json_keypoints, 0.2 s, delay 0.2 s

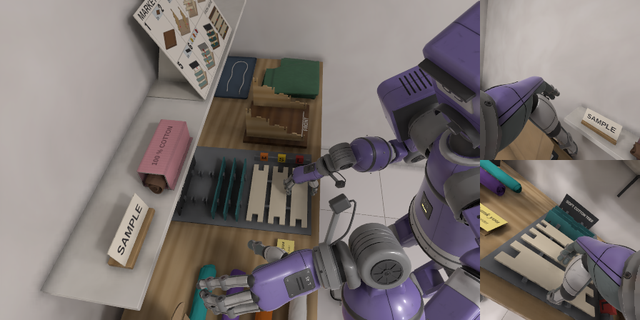R 310 -221 52, 2 0 -100, 98 -22 2, 68, tips 15 5 124, 23 88 126, 6 88 125, -10 40 66. L 551 206 518, 70 -46 -55, -68 -66 -31, 96, tips 15 12 123, 21 -106 124, 4 -106 125, -13 -107 122. Base. Camera 525 405 1026, -1 -63 -77, -100 7 -5
{"right": {"points": [307.7, -220.3, 172.4, 267.6, -211.3, 51.4, 353.2, -230.6, 53.4], "thumb": [14.7, 5.2, 124.2], "index": [23.4, 88.2, 125.5], "middle": [6.2, 87.8, 125.5], "ring": [-9.8, 40.3, 66.0]}, "left": {"points": [467.4, 261.3, 583.9, 511.7, 167.8, 499.7, 590.7, 244.6, 535.9], "thumb": [15.0, 12.0, 123.1], "index": [21.1, -105.6, 124.2], "middle": [4.0, -106.2, 125.3], "ring": [-12.6, -106.9, 121.5]}, "base": [0.0, 0.0, 0.000]}

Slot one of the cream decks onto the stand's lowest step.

{"right": {"points": [304.9, -221.6, 151.5, 264.7, -212.5, 30.5, 350.3, -231.8, 32.4], "thumb": [14.8, 5.1, 124.2], "index": [23.4, 89.0, 125.5], "middle": [6.0, 88.1, 125.5], "ring": [-9.9, 40.4, 65.4]}, "left": {"points": [467.3, 261.2, 583.9, 511.6, 167.7, 499.7, 590.6, 244.6, 536.0]}, "base": [-0.1, -0.1, 0.000]}
